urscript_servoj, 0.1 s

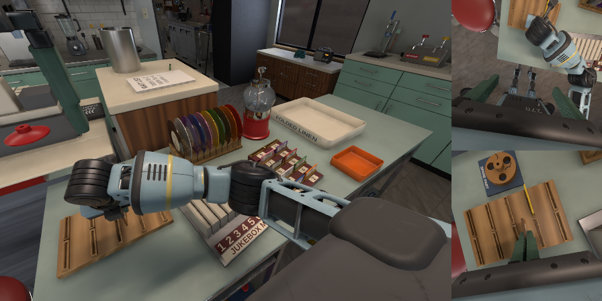R joints 85 2 -70 79 39 -95 71, 570 29 98, 41 -3 -91, -9 -100 0, 3. L joints 138 16 -69 92 -59 115 -92, 362 49 466, 0 0 -100, 0 -100 0, 110. Torso joints 464. Base. Head -32 38. Camera 149 -45 555, 67 -42 -62, -53 -85 0
servoj([1.4882, 0.0422, -1.2252, 1.3729, 0.6841, -1.6507, 1.2409]) # right
rq_move(248) # right
servoj([2.4059, 0.2858, -1.2114, 1.5991, -1.0239, 2.0061, -1.6142]) # left
rq_move(0) # left
set_torso([0.464])
set_base([0.000, 0.000, 0.0000])
set_head([-0.5596, 0.6674])

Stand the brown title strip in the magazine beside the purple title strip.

servoj([1.4730, 0.1548, -1.1890, 1.4759, 0.6733, -1.7279, 1.3366]) # right
rq_move(255) # right
servoj([2.4073, 0.2860, -1.2108, 1.5993, -1.0232, 2.0069, -1.6136]) # left
